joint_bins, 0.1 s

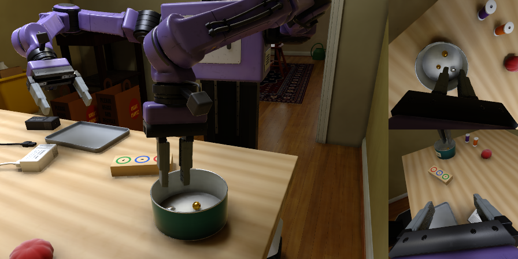R joints 129 75 48 110 119 53 -69, 527 -235 912, 32 67 -66, 92 -38 6, 94. L joints 107 11 57 53 91 82 49, 683 118 860, 20 1 -98, 59 -80 11, 24. Torso joints 630. Camera 1074 319 1126, -85 -35 -39, -36 93 -5

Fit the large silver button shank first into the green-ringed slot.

128 128 128 128 128 128 128 255 128 128 128 128 128 128 128 66 128
